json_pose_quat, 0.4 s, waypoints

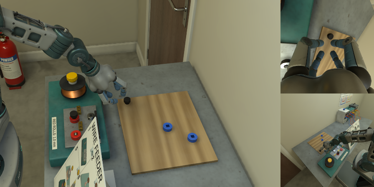R 523 243 97, 48 12 -87, 81 -44 39, 36, tips 0 -28 158, 28 0 157, 0 28 158, -28 0 158. Base. Camera 397 -698 959, 17 72 -67, 98 -21 2
{"arm": {"position": [0.523, 0.243, 0.097], "rotation": [0.082, 0.812, 0.525, 0.242], "gripper": 0.036, "thumb": [0.000, -0.028, 0.158], "index": [0.028, 0.000, 0.157], "middle": [0.000, 0.028, 0.158], "ring": [-0.028, 0.000, 0.158]}, "base": [0.000, 0.000, 0.000]}

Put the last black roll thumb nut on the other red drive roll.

{"arm": {"position": [0.564, 0.263, 0.076], "rotation": [0.060, 0.726, 0.674, 0.125], "thumb": [0.000, -0.027, 0.158], "middle": [0.000, 0.027, 0.158], "ring": [-0.027, 0.000, 0.158]}}
